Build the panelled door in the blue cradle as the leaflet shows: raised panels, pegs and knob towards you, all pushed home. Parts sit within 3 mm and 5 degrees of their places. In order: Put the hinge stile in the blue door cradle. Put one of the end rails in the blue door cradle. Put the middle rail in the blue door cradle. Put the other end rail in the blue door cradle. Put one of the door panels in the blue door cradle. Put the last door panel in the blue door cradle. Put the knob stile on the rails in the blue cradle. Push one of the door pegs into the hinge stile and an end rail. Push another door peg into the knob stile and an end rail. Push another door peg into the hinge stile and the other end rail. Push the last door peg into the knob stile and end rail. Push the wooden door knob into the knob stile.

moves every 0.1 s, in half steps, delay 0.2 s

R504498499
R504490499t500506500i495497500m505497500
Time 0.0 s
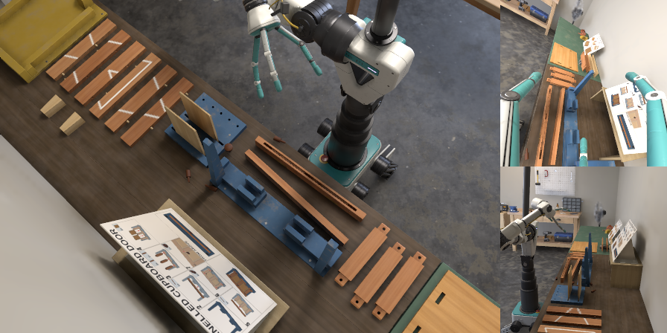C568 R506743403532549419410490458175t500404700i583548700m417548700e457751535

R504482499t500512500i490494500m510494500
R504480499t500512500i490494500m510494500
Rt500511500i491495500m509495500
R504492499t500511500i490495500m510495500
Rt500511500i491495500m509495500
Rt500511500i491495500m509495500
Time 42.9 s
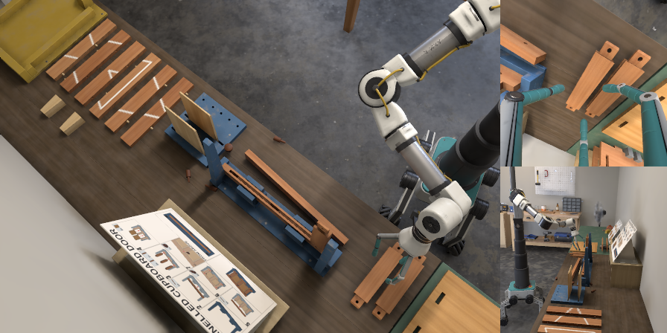C568 R580840302481596481574502432083t500452700i542524700m459524700e571758403

R502508486528500471500
R503504493518500483500
hold
hold
hold
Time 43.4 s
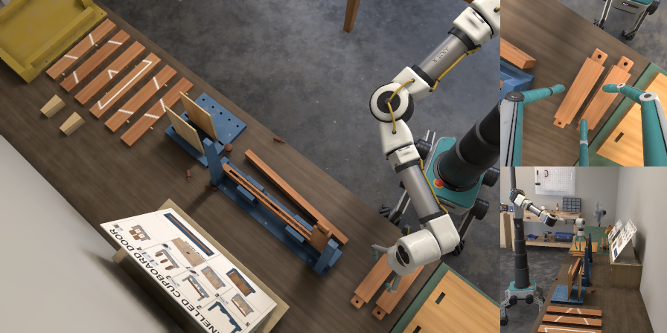C568 R581842300499600499574500433083t500452700i542524700m459524700e576754392

R502498502500500500500
hold
R502506502t500503500i497498500m503498500
R502522502t500510499i488493499m512493498
R505542503502500500500t500503499i496498499m504497499
R505560503t500498500i503502500m497501500e520518487
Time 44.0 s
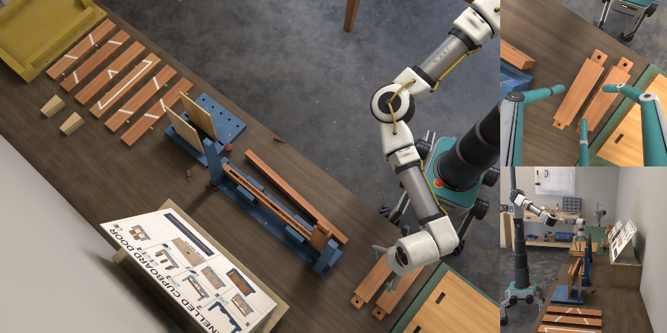C568 R581844300500600500574500433074t500456699i537521699m463522699e577755391

R505564503
R502560502
R502548502
R504536501
R502522502
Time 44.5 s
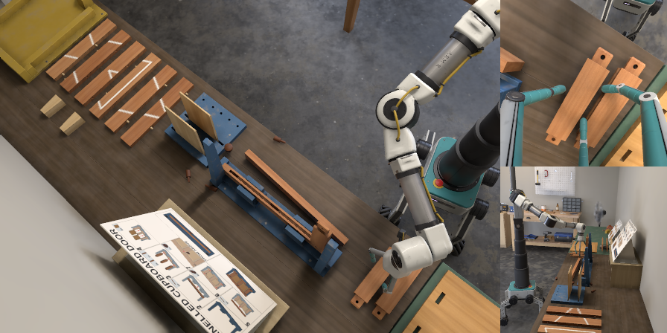C568 R581856301500600501574500433079t500454699i540523699m460523699e581759389

hold
R502502502
hold
hold
hold
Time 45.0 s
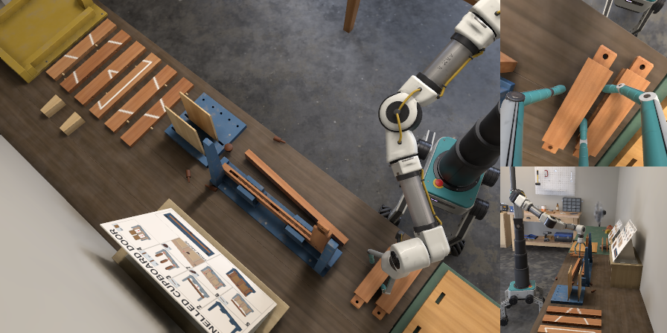C568 R581860301500600501574500433079t500454699i540523699m460523699e582760389

Rt500513500i489494500m511494500
Rt500518500i483490500m517491500
Rt500517500
Rt500517500i486490500m516488499
Rt500519499i484485498m516485498
Rt500518498i484482496m516481496
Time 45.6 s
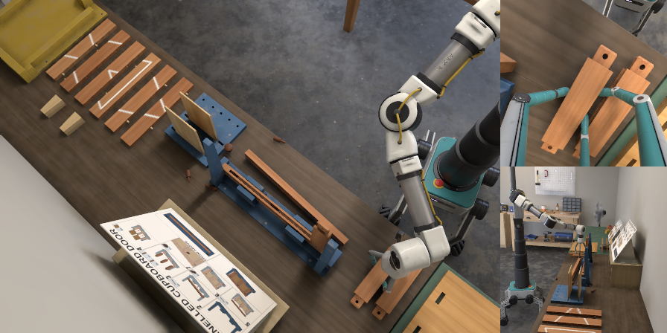C568 R581860301500600501574500433057t500463700i529519700m472519700e582760389

Ri484477493m515476493
Ri487475493m511474493
Ri491473493m508474493
hold
hold
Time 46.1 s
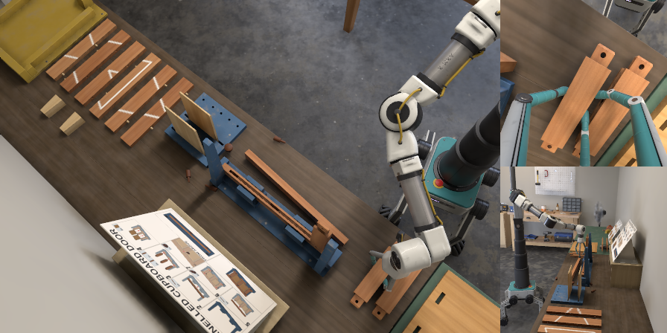C568 R581859301500600501574501433049t500460703i521515700m478515701e582760389

hold
R500486502
R500472502
R503454504496500501500
R506442509495500505500
R508442523488500512500
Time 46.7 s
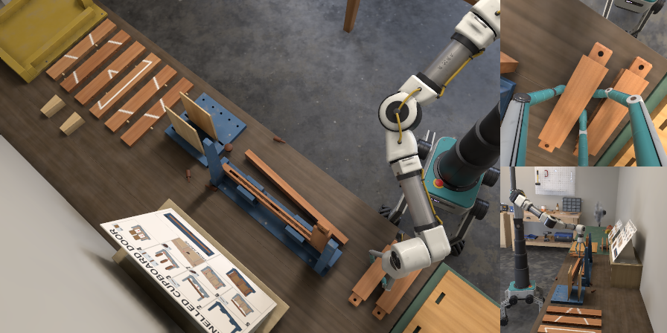C568 R581858301500600501574501433049t500456703i521511700m478511700e582760389

R514446536479500520500
R518456552470500527500
R524460561463502532500
R527464567461502535500
R527464569459500535500e472512604
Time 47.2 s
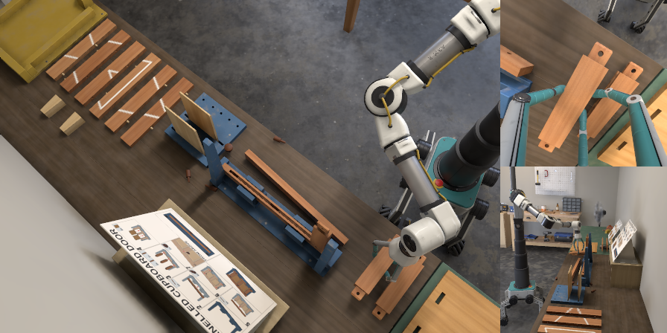C568 R582847305490599490574501433049t500455703i521511700m478511700e573759402

R523464567457500537500e479512598
R519466568457500537500
R509466567459502535500
R496464563461502535500
R479464560463500532500
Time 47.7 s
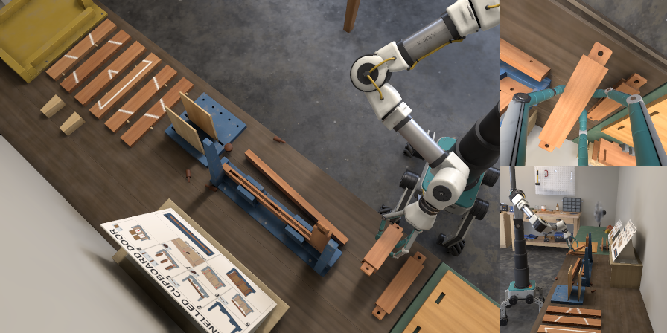C568 R584839319462583459573500432049t500455703i521511700m478511700e567763428

R464464556465500532500
R450462554466500530500
R435462553468500527500
R419460549472500525500
R404460548475500524500e475442571
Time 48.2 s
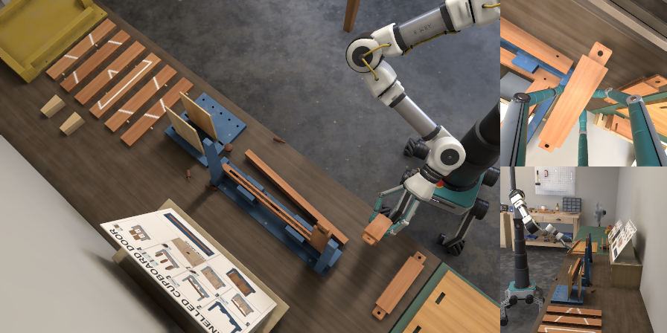C568 R576830330445559440573498432049t500455703i521510700m478511700e565761445

R389458544477500522500e474434565
R379458543477500520500e475430563
R373456542477500520500e479430560
R369454545477500520500
R367454543479500520500
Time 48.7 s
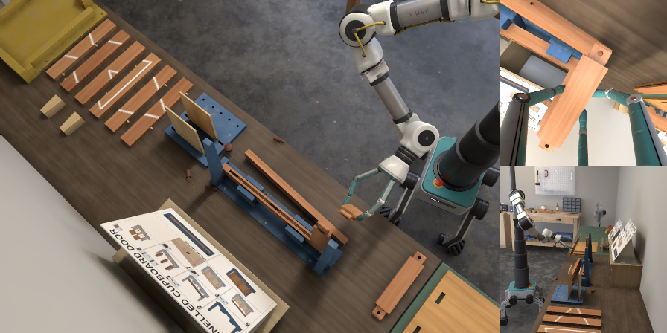C568 R552820339437537431573498432049t500455703i521510700m478511700e560749459

R367454543479500520500
R367454543479500520500
R369456543479500520500
R370460537479500520500
R377470530480500517500
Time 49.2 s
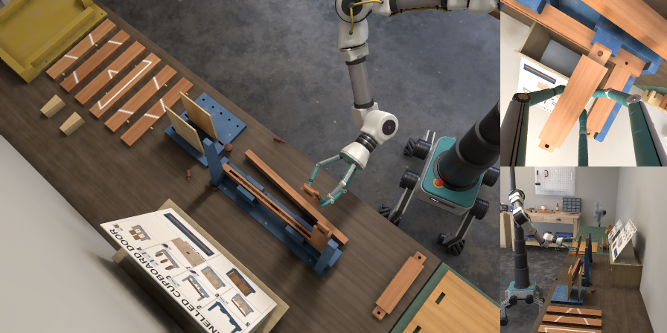C568 R523810348433516427573497432049t500455703i522510700m479511700e558738467

R400496506486500512500
R425522484
R458538478e501540457
R481536485
R497522494
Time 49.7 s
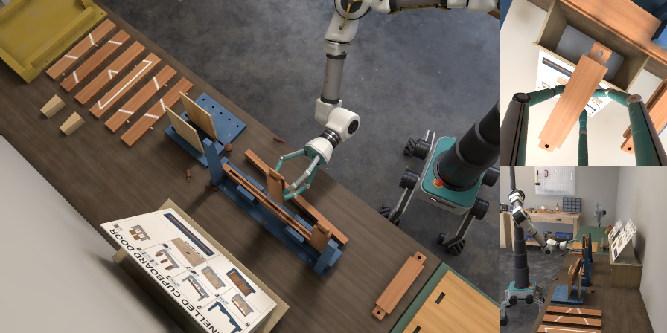C568 R500808350433501426574497433049t500455703i522510700m479511700e558742463

hold
hold
hold
hold
hold
hold
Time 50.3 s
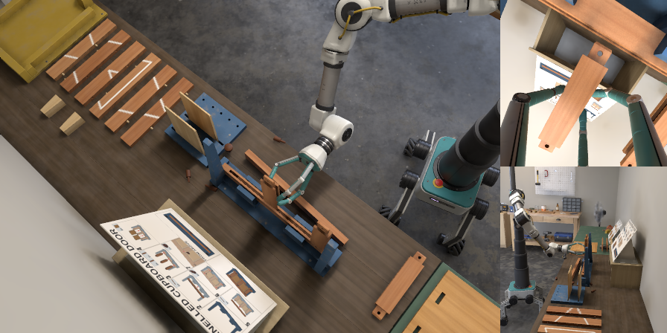C568 R498812349433501426574497433049t500455703i522510700m479511700e559744461

R504494501
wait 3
R508494499501504504500
R514494496503508504500
R515498496503508504500
R510502496
R506506499
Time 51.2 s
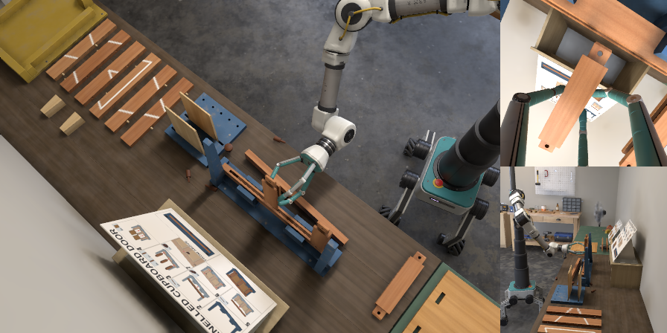C568 R499812349430501428572498430049t500455703i522510700m479511700e559745461

R502510502
R502514502
R502516502
R504522501
R504526501
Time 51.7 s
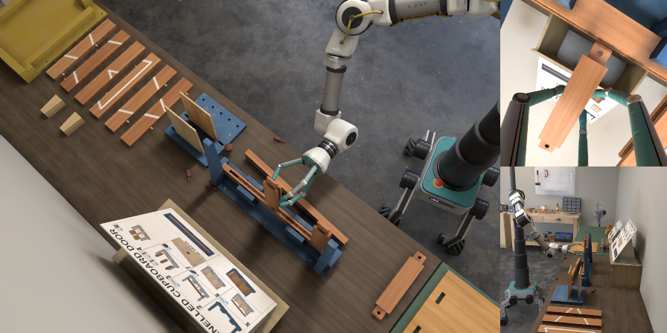C568 R499815348430501429571499430049t500455703i522510700m479511700e559747459

R504528501
R504528499
R504526499
R502520502
R502510502
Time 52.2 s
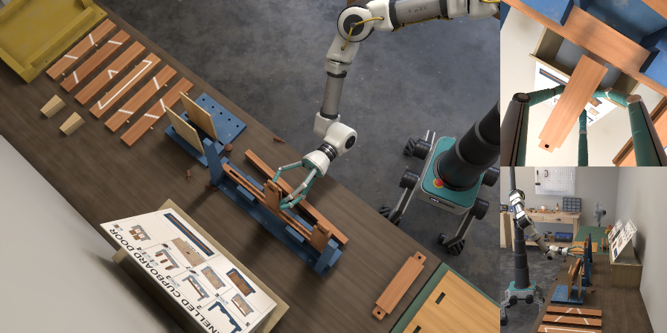C568 R499821348430501429571499430049t500455703i521510700m479511700e561752457

hold
hold
hold
R505498503t500513499i501502500m499501500
R509496509t500501500i501500500m501500500
R528492526t500499500i501500500m499500500
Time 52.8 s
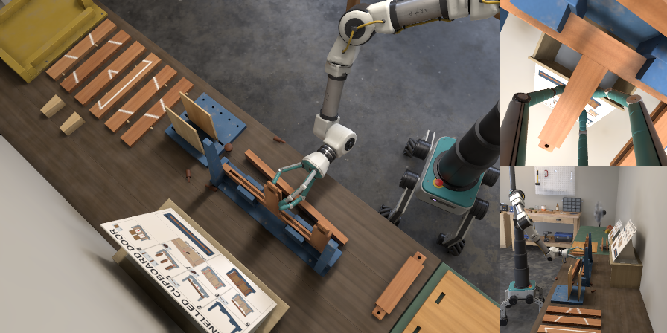C568 R499823349430501429571499430049t500455703i521511700m478512700e561753456

R546488545t500497500i502499500m499498500
R553484554t500498500i502499500m498500500
R547484551t500498500i503500500m497500500
R532488533t500495498i511507500m488507500
Rt500491497i517511499m483511499
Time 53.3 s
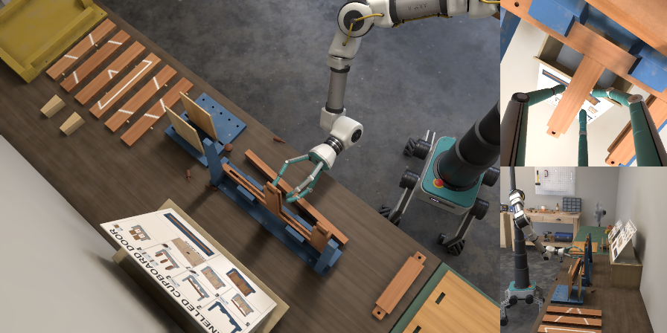C568 R506822356430501429571499430054t500453703i523512700m476512700e561750461

R507496505t500494497i515510499m485510499
Rt500498499m492506500
Rt500503499
Rt500504499i501501500
Rt500505500
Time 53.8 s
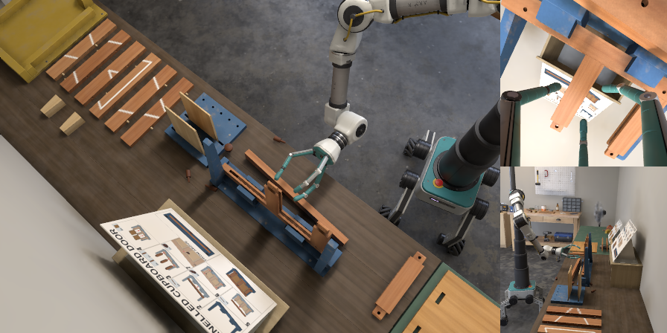C568 R509821359430501429571499430088t500445700i541523699m458524700e561748464

Rt500504500
R512496496497500492500
R524498488493500479500
R543502479488502461500
R560504468481506442500
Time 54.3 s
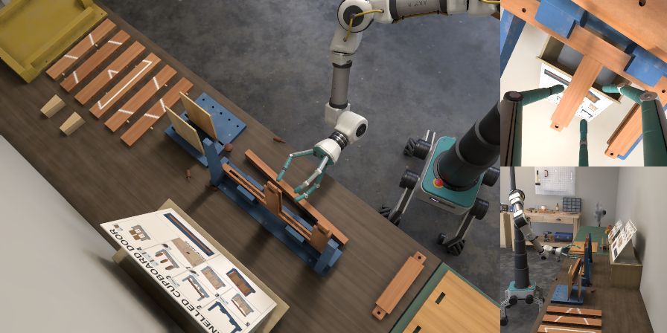C568 R510821358430503429571495430084t500451699i542524699m458524700e561748464

R573504460477510431500e494484501
R578506457476512425500
R580506457476516425500
R578506457476520425500
R580506455478524426500
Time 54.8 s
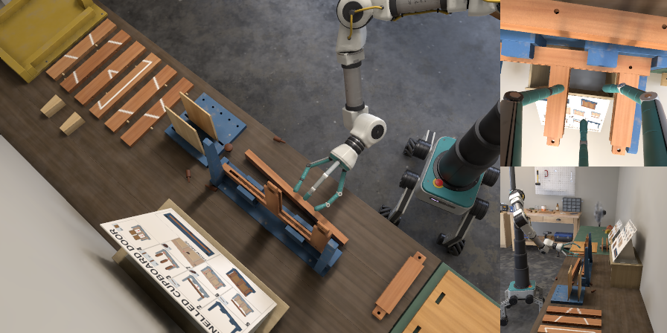C568 R524824350431526432552452429084t500451699i542524699m458524700e560745464

R580506455479526428500
R580508453481532428500
R576508454481536430500e503524465
R575508450483540432500
R571508448486544435500
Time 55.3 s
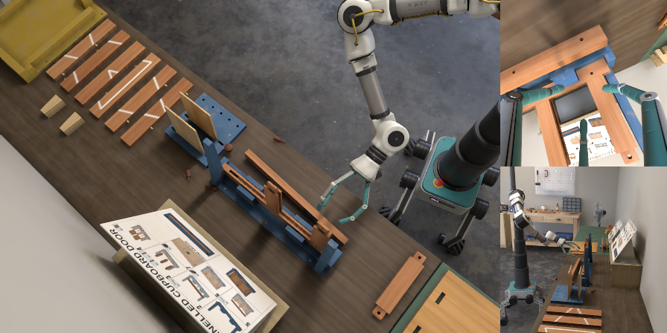C568 R541828341439551440503425434084t500451699i542524699m458524700e561750460

R570508444488546435500
R566508441488548437500
R563508439490552439500
R561508436491554441500e520542422
R558508432493556440500
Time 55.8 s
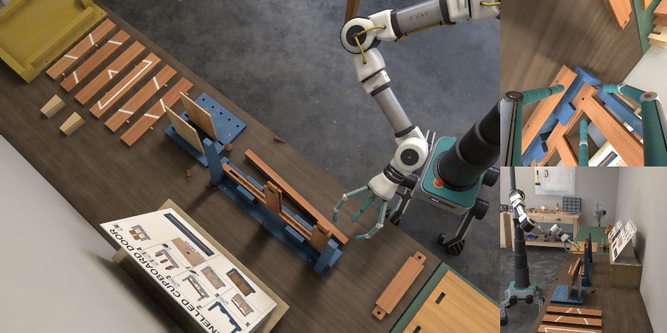C568 R555832329450573453446431451084t500451699i542524699m458524700e564759447

R554510431493556442500
R552510429498558446500
R549510425500562449500
R549510423502564451500e549532389
R548512421505566455500e555526384
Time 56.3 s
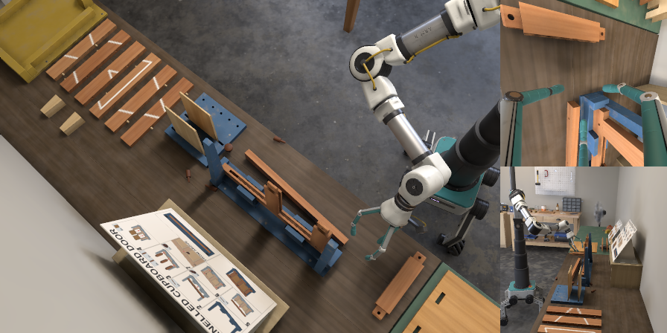C568 R567836315467589468409461486084t500451699i542524699m458524700e571769427

R546512422507568456500e560518381
R547512424512570460500e566510376
R547510424514570463500
R549512423517572465500
R545510428516566471500
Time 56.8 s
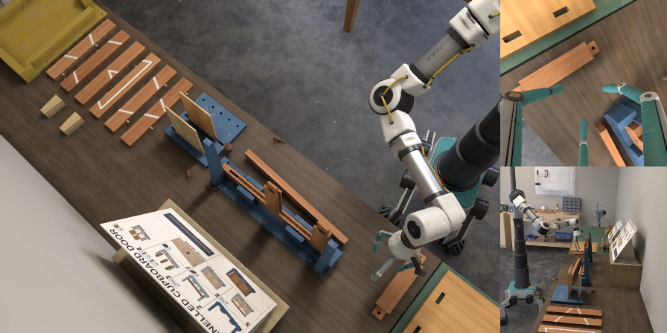C568 R578840299486598486406491534084t500451699i542524699m458524700e584773401

R539510441515556477500
R528506461512538486500
R517502479507522493500
hold
hold
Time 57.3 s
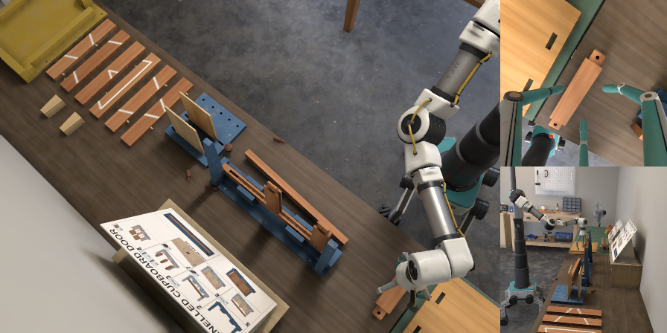C568 R586843289499600499424500565084t500451699i542524699m458524700e597769382

hold
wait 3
R500498502
hold
hold
hold
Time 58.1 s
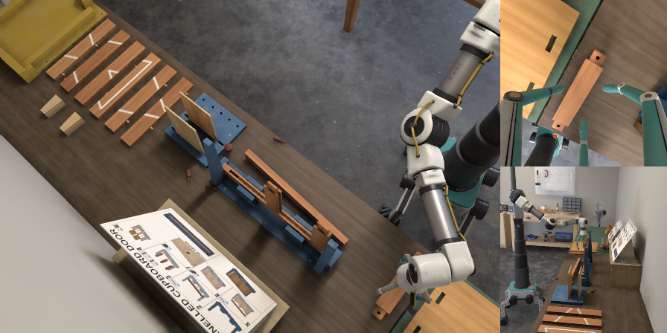C568 R586843288500600500425500566084t500451699i542524699m458524700e598768380

R504514501t500502500i498499500m502499500
R504532501500498500500t500507500i492496500m508495499
R504552501t500502500i499500500m502499499
R504558501i501501500m499500500
R504558501
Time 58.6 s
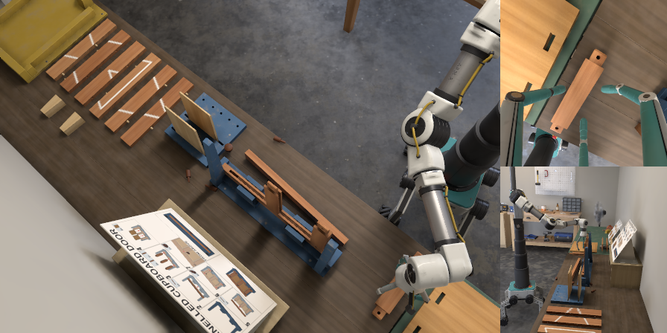C568 R586846288500600500425500566074t500456699i537521699m463522699e599768379

R502552502
R502540502
R504528501
R502516502
hold
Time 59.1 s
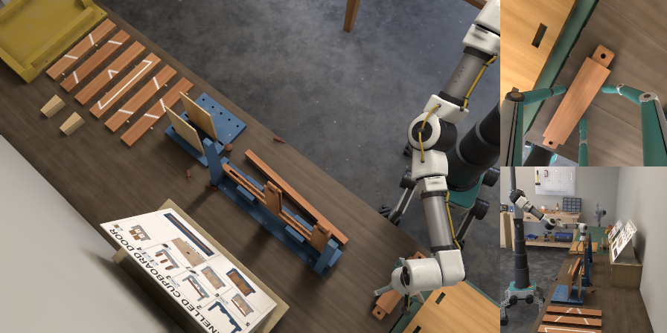C568 R586858288500600500425500566079t500454699i540523699m460523699e603769377

hold
hold
Rt500513500i489494500m511494500
Rt500517501i483490500m517491500
Rt500517500m515492500
Rt500517500i485489500m515490499
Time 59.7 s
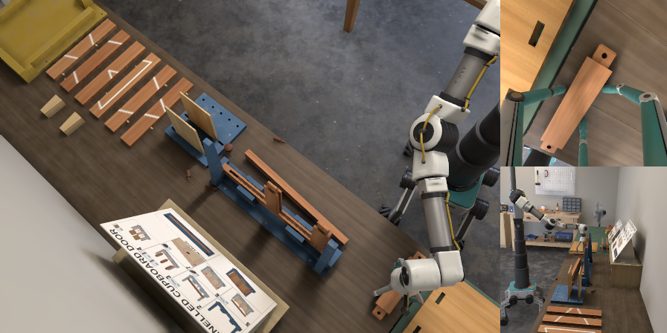C568 R586860288500600500425500566074t500457699i538522699m462522700e604770377

Rt500519498i485485498m516486497
Rt500519498i485481496m516482496
Ri485476493m515477494
Ri487473493m514474493
Ri489472493m510473493
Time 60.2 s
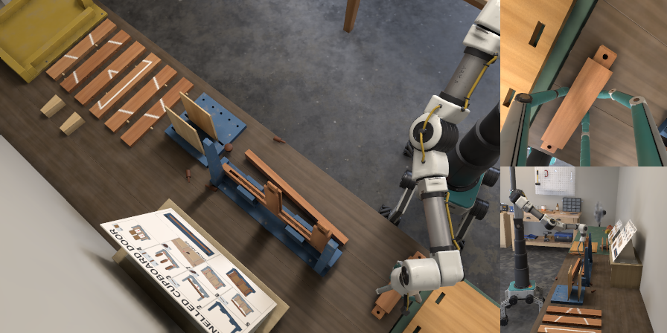C568 R586860288500600500425500566052t500462702i524518701m477518700e604770377

hold
hold
hold
R506488501e491492497
R506474501e486490502
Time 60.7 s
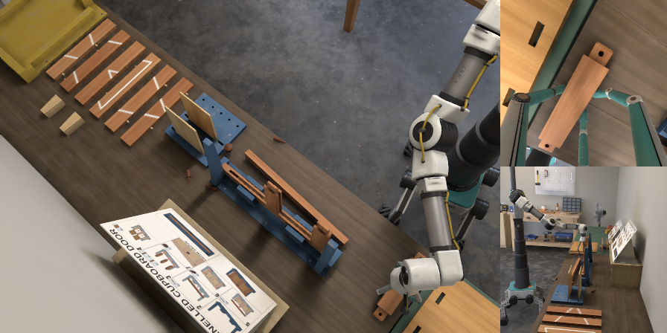C568 R586859288500600500425500566049t500455703i521511700m479511700e604770377

R504456501500496502500
R503444504496492503500
R506440509493478507500
R506442515488464514500
R509444521485448521500
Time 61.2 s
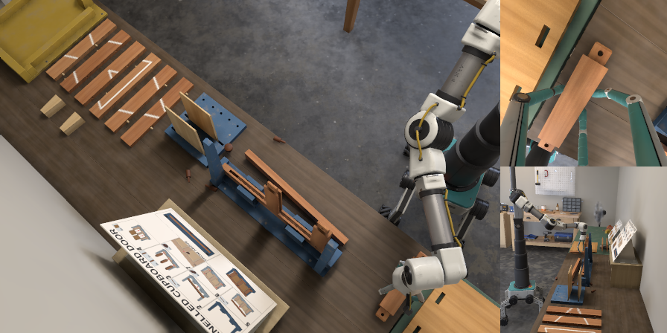C568 R586854288499600499423500564049t500454703i521510700m479510700e601769379

R510448525482438527500
R512452526483432531500
R514456526485430535500e446502569
R514456526488430538500e447492563
R514458526490430540500e451488558
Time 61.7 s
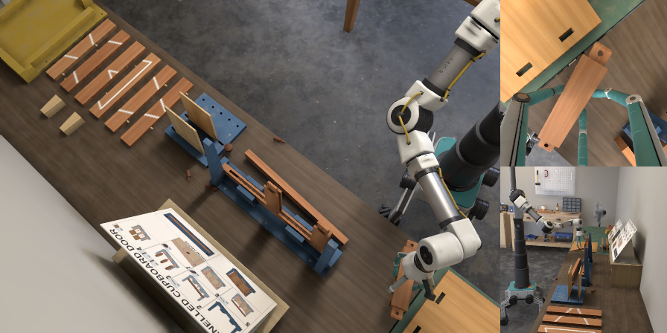C568 R586843291486598485406492533049t500454703i521510700m479510700e591774394

R514458526493432544500e455486552
R512458526495436545500e459482545
R512458526500438549500e461480536
R512458524502440552500e466478530
R514458524503442556500e470478525
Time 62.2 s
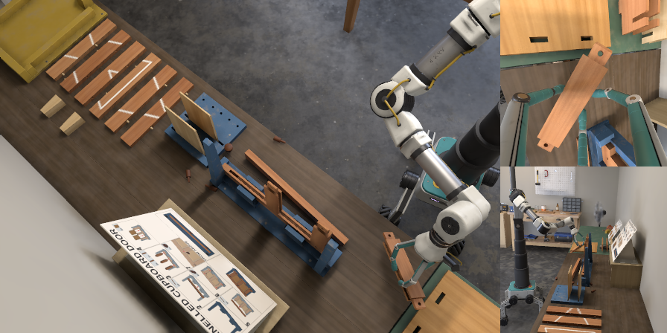C568 R587834295469589466409463485049t500453703i521510700m479510700e580772406

R512458524505444558500e471476523
R512460524507446560500e473476520
R510460525507448560500e476476516
R510462525510452561500e476476516
R512460524510454563500e478476512
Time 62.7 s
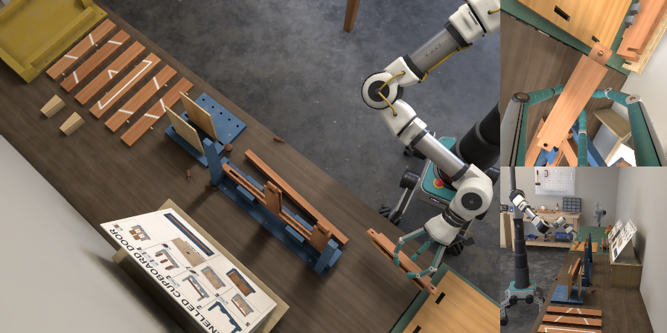C568 R588824299453574451446432450049t500453703i521510700m479510700e574767411

R510460525510456565500e479476509
R510462525513458567500e481476507
R510460523515462570500e484478502
R510462523515466572500e489482498
R510462523518470574500e493482491
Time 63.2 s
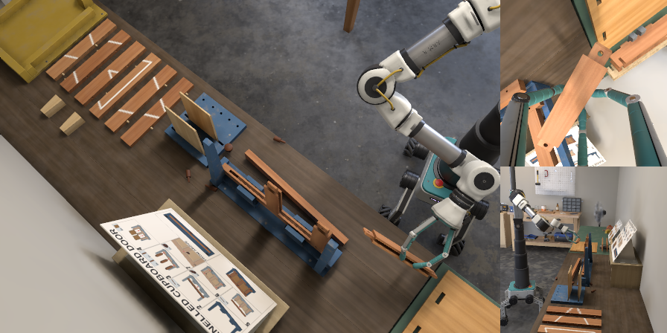C568 R589814304442551436507425434049t500453703i521510700m479509700e569761413

R510462523518474574500e494484489
R510460523520478574500e497484482
R510462523520482576500e499486480
R507462521520486578500e501486478
R507464521520490576500e504496485
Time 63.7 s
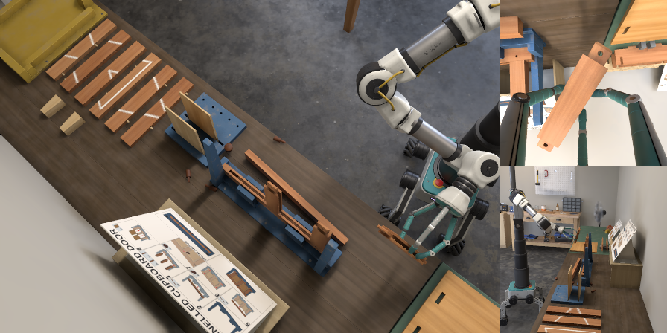C568 R590806308436528429553449432049t500453703i521510700m479509700e568759411

R507468517517494566500e506508499
R506474515514496552500e506518511
R506482509507498533500e504514512
hold
R502496502501500506500
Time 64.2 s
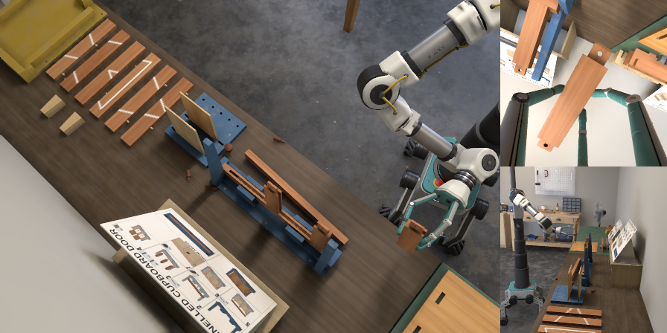C568 R591797311433504426574492433049t500453703i521510700m479509700e570759409

hold
hold
hold
B499496500
R504496501 B498490500
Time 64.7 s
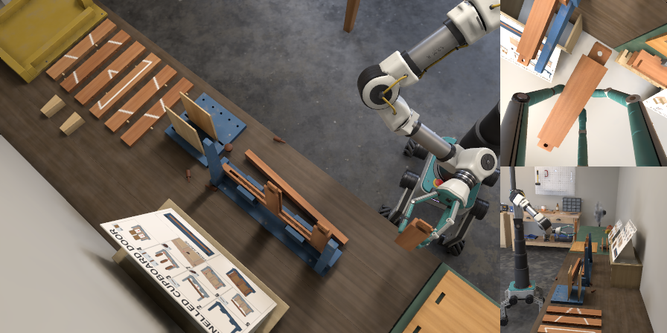C568 R591796312433501425575498433049t500453703i521510700m479509700e570760409

B497482500
B496474500
B495467500
B494461500
B493456500
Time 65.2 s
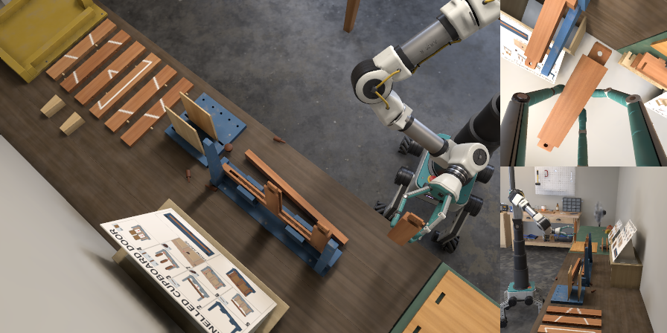C568 R583796318433501425575499433049t500453703i521510700m479509700e560760416

B492451500
B491446500
B491441499
B490438499
B490435500
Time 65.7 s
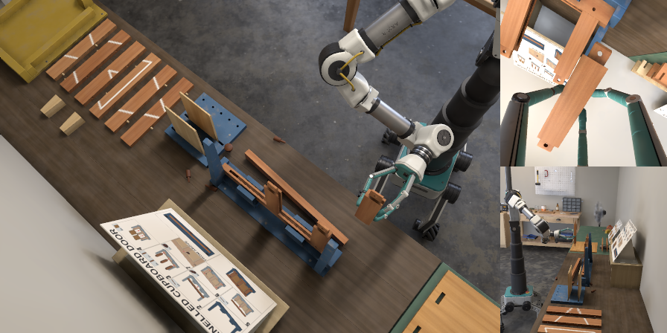C568 R559796335433501426574499433049t500453703i521510700m479509700e537760433

B490433500
B489432500
B489432500
B489432500
B489433499
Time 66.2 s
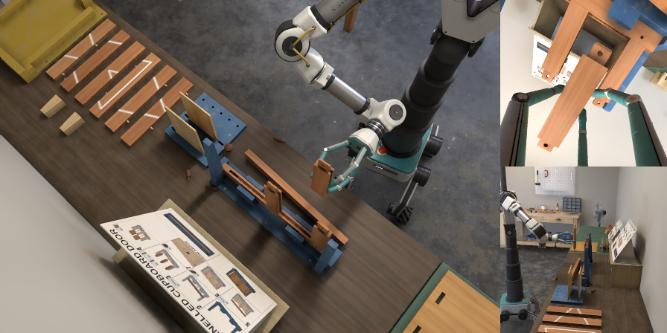C568 R528796358433501426574498433049t500453703i521510700m479509700e507760455

B489436499
B490439500
B491443500
B492447500
B493452500
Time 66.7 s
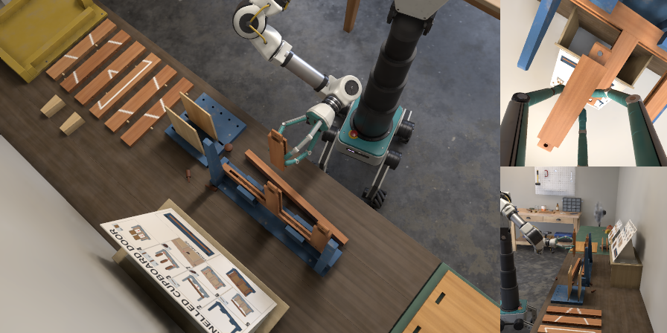C568 R502796377433501426574498433049t500453703i521510700m479509700e484760472

B493457500
B494464500
B495470500
B497477499
B498485500
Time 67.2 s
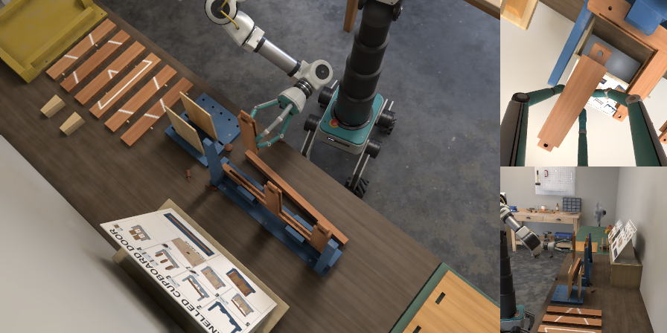C568 R482796391433501426574498433049t500453703i521510700m479509700e464760487

B499492500
hold
hold
hold
hold
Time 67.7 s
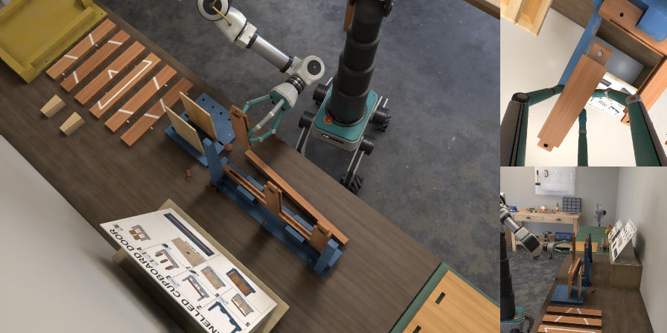C568 R478796394433501426574498433049t500453703i521510700m479509700e458760491

hold
R486508488
R471520470
R453534449
R446542438e504496485
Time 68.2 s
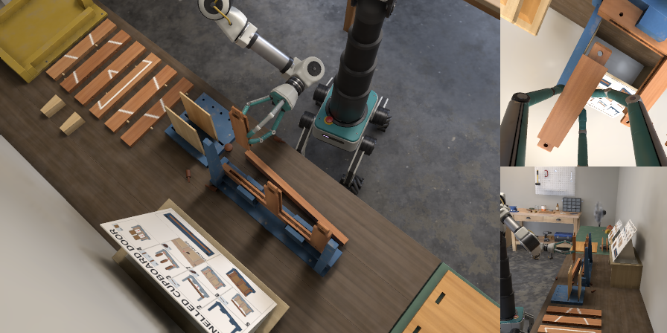C568 R476797392433501426574498433049t500453703i521510700m479509700e457760491

R448550439e509500480
R455554448500500500500e513506480
R473548468e514510486
R487538484
R499522496
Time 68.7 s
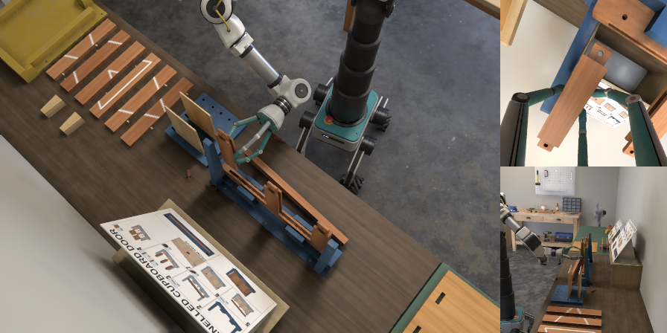C568 R465808380433500426574498433049t500453703i521510700m479509700e460761487

hold
hold
hold
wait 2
R507496495502504502500
R513498490505510503500
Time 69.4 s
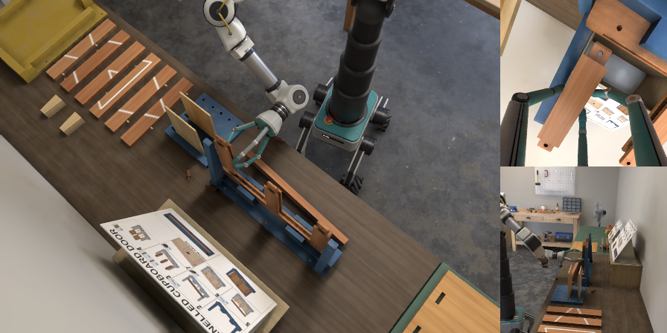C568 R465812380433501426574498433049t500453703i521510700m479509700e461762487

R513502490
R509506494
R502508502
R502510502
R504514501
